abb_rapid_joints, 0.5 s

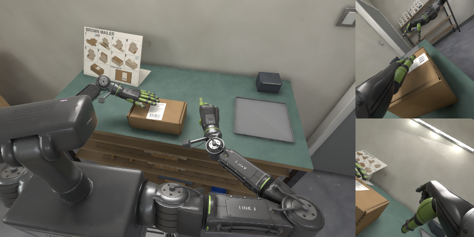R joints 60 92 -71 137 -23 -35 107, 478 -279 962, 80 18 -58, 56 12 82, 69, tips 15 -12 123, 15 101 125, 6 43 74, -10 40 66, -21 39 60. L joints 69 26 -57 69 113 -70 -59, 550 25 863, -1 -38 -92, 0 92 -38, 30, tips 57 -103 74, 27 -144 97, 4 -153 102, -17 -144 98, -40 -123 85. Torso joints 277. Base. Camera -130 -269 1564, 67 11 -73, 14 -99 -2
T_ROB_R: MoveAbsJ [59.6,91.5,-71.2,137.3,-23.4,-35.5,107.5], vmax, fine, tool0;
T_ROB_R: g_MoveTo 69.3;
T_ROB_R: Set_thumb [15.1,-12.1,123.1];
T_ROB_R: Set_index [14.8,101.3,125.1];
T_ROB_R: Set_middle [6.4,43.3,74.0];
T_ROB_R: Set_ring [-9.7,40.1,66.3];
T_ROB_R: Set_little [-21.0,39.4,59.7];
T_ROB_L: MoveAbsJ [69.2,25.7,-56.6,68.6,113.0,-70.2,-59.0], vmax, fine, tool0;
T_ROB_L: g_MoveTo 30.4;
T_ROB_L: Set_thumb [57.5,-103.2,73.9];
T_ROB_L: Set_index [26.8,-143.9,96.9];
T_ROB_L: Set_middle [4.1,-153.4,101.8];
T_ROB_L: Set_ring [-17.4,-144.4,97.7];
T_ROB_L: Set_little [-40.1,-123.0,85.2];
Set_torso [276.8];
Set_base [0.0,0.0,0.0];

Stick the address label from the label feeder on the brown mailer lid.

T_ROB_R: MoveAbsJ [59.9,94.6,-70.9,133.3,-27.9,-28.5,113.9], vmax, fine, tool0;
T_ROB_R: g_MoveTo 69.4;
T_ROB_R: Set_thumb [14.6,-11.8,122.8];
T_ROB_R: Set_index [14.8,105.5,123.3];
T_ROB_R: Set_middle [6.4,43.3,73.7];
T_ROB_R: Set_ring [-9.8,40.2,66.0];
T_ROB_R: Set_little [-20.7,39.4,59.8];
T_ROB_L: MoveAbsJ [69.2,25.8,-56.5,68.7,113.0,-70.2,-59.0], vmax, fine, tool0;
T_ROB_L: g_MoveTo 30.0;
T_ROB_L: Set_thumb [56.1,-104.2,74.2];
T_ROB_L: Set_index [26.9,-143.9,97.0];
T_ROB_L: Set_middle [4.0,-153.4,101.7];
T_ROB_L: Set_ring [-17.3,-144.6,97.6];
T_ROB_L: Set_little [-40.2,-122.5,85.3];
Set_base [0.0,0.2,0.0];
